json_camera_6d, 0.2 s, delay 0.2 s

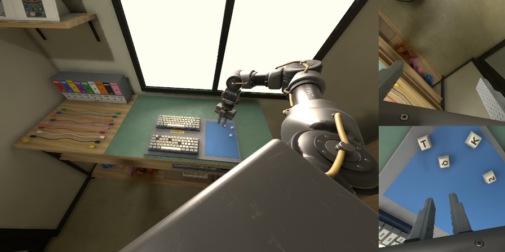R 201 -17 803, -10 73 68, 78 49 -40, 22. L -585 166 202, 0 64 77, -84 41 -35, 110. Head -33 50. Camera 1457, 0 -64 -77
{"right": {"position": [0.201, -0.017, 0.803], "rotation": [0.624, -0.487, 0.611, 0.775, 0.486, -0.403], "gripper": 0.022}, "left": {"position": [-0.585, 0.166, 0.202], "rotation": [0.539, 0.646, -0.541, -0.842, 0.414, -0.345], "gripper": 0.110}, "head": [-0.569, 0.874]}

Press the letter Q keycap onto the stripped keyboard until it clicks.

{"right": {"position": [0.235, -0.012, 0.834], "rotation": [0.679, -0.455, 0.575, 0.726, 0.529, -0.439], "gripper": 0.022}, "left": {"position": [-0.585, 0.167, 0.202], "rotation": [0.540, 0.645, -0.540, -0.842, 0.415, -0.346], "gripper": 0.110}, "head": [-0.568, 0.874]}
